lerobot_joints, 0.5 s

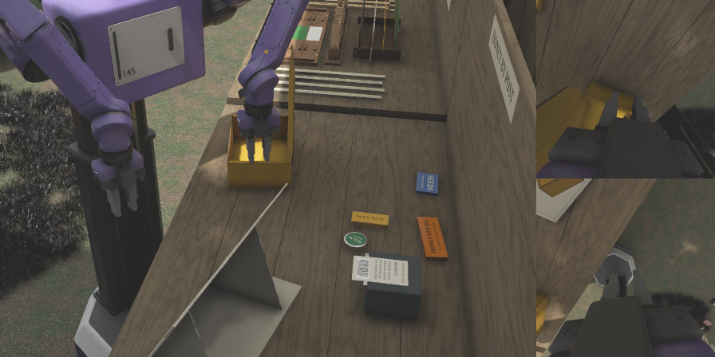R joints 153 25 9 139 -52 -35 69, 343 -233 162, 0 0 -100, -10 -100 0, 27. L joints 133 26 32 131 -63 -48 62, 355 143 137, -1 0 -100, -49 -87 0, 27. Torso joints 814. Base. Camera 1387 -772 1011, -61 56 -56, 68 74 0
{"right_j1.pos": 153.2, "right_j2.pos": 25.0, "right_j3.pos": 8.9, "right_j4.pos": 138.7, "right_j5.pos": -52.3, "right_j6.pos": -35.3, "right_j7.pos": 69.1, "right_grip.pos": 28, "left_j1.pos": 132.7, "left_j2.pos": 25.6, "left_j3.pos": 32.0, "left_j4.pos": 131.0, "left_j5.pos": -63.1, "left_j6.pos": -48.2, "left_j7.pos": 61.8, "left_grip.pos": 29, "t1.pos": 814.2, "forward.pos": 0.0, "left.pos": 0.0, "turn_left.pos": 0.0}

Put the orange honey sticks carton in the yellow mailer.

{"right_j1.pos": 153.3, "right_j2.pos": 24.9, "right_j3.pos": 9.0, "right_j4.pos": 138.8, "right_j5.pos": -52.2, "right_j6.pos": -35.3, "right_j7.pos": 69.3, "right_grip.pos": 28, "left_j1.pos": 132.8, "left_j2.pos": 25.7, "left_j3.pos": 31.9, "left_j4.pos": 131.1, "left_j5.pos": -63.3, "left_j6.pos": -48.1, "left_j7.pos": 61.9, "left_grip.pos": 29, "t1.pos": 814.2, "forward.pos": 54.0, "left.pos": -5.8, "turn_left.pos": -12.5}
